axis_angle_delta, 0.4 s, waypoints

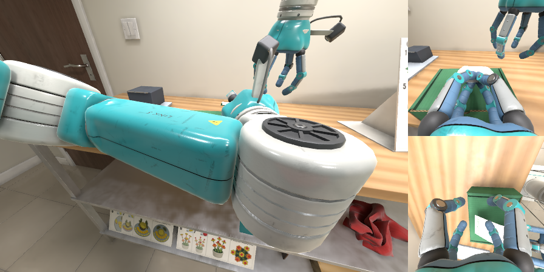R 549 -75 161, 15 2 -99, -77 63 -10, 55, tips 0 -34 123, 35 0 123, 0 34 123, -35 0 123. L 453 0 137, 99 11 -10, 15 -71 69, 0, tips 0 5 123, 6 0 123, 0 -7 123, -7 0 122. Base. Head 12 32. Camera 164 19 234, 83 18 -53, 21 -98 0

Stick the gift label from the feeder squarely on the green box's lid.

right position: 0.0 0.0 -0.1; gripper: 5.5; thumb: 0.0 0.0 0.0; index: 0.0 0.0 0.0; middle: 0.0 0.0 0.0; ring: 0.0 0.0 0.0
left position: -0.3 -0.1 -3.6; rotation: -0.11 0.99 0.02 9.7; thumb: 0.1 -1.9 -1.3; index: -1.9 0.0 -1.3; middle: 0.2 1.4 -0.8; ring: 1.4 0.3 -0.9
base: 0.0 0.0 0.0
